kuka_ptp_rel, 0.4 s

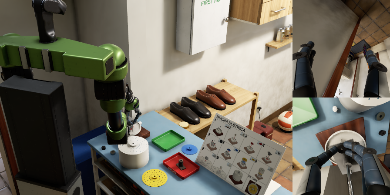R joints -21 18 88 -35 -86 -121, 595 -90 1000, -1 1 -100, -74 67 1, 14, tips 0 -16 144, 12 14 145, -12 16 146. L joints 41 36 77 -30 -114 -46, 532 686 1112, 33 34 -88, -94 6 -33, 126, tips 0 75 145, 12 -74 147, -12 -74 147. Torso joints 771. Base. Camera -994 -765 2129, 82 30 -49, 34 -94 -2

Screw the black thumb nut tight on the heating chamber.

R: PTP_REL {A1 0.02, A2 3.38, A3 -5.10, A4 -1.72, A5 -9.36, A6 13.84}
R: GRIP(12.4)
R: SET_thumb({thumb_x 0.0, thumb_y -14.0, thumb_z 4.7})
R: SET_index({index_x 0.0, index_y 9.5, index_z 3.3})
R: SET_middle({middle_x 0.0, middle_y 12.0, middle_z 3.8})
L: PTP_REL {A1 -0.03, A2 -0.04, A3 0.11, A4 -0.03, A5 -0.06, A6 -0.01}
